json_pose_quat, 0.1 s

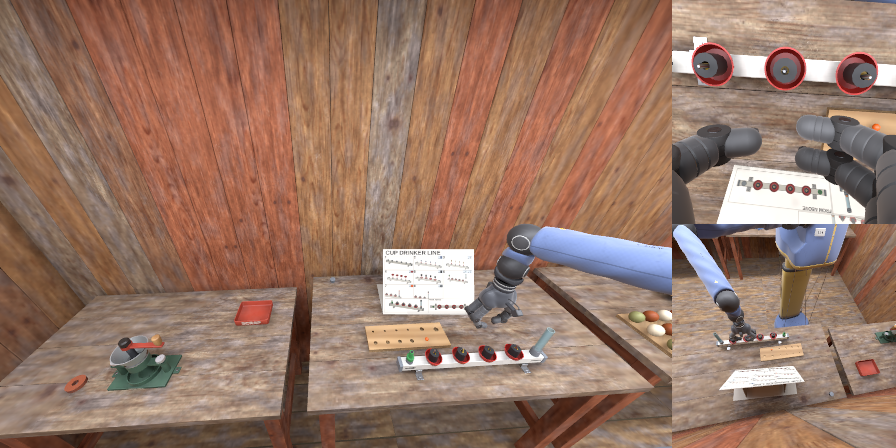R 533 -677 169, 0 -2 -100, 18 98 -2, 28, tips 0 -30 159, 15 19 160, -15 21 160. Base. Camera 142 -32 883, 85 -20 -50, -23 -97 -1
{"arm": {"position": [0.533, -0.677, 0.169], "rotation": [0.001, -0.089, -0.996, 0.009], "gripper": 0.028, "thumb": [0.000, -0.030, 0.159], "index": [0.015, 0.019, 0.160], "middle": [-0.015, 0.021, 0.160]}, "base": [0.000, 0.000, 0.000]}

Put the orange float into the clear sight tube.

{"arm": {"position": [0.543, -0.656, 0.157], "rotation": [0.000, -0.089, -0.996, 0.008], "gripper": 0.021, "thumb": [0.000, -0.024, 0.159], "index": [0.015, 0.018, 0.160], "middle": [-0.015, 0.019, 0.160]}}
